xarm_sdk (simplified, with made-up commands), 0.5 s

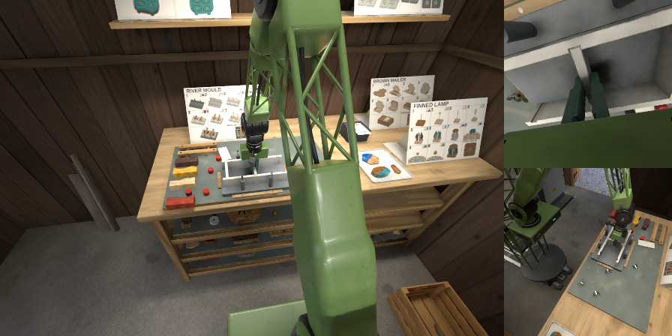R 696 68 899, 0 0 -100, 1 100 0, 11. Base. Camera 22 182 1534, 73 -11 -67, -15 -99 0
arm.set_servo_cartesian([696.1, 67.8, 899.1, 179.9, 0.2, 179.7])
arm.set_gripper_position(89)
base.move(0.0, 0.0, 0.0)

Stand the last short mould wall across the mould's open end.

arm.set_servo_cartesian([696.0, 67.8, 903.0, 179.9, 0.2, 179.7])
arm.set_gripper_position(196)
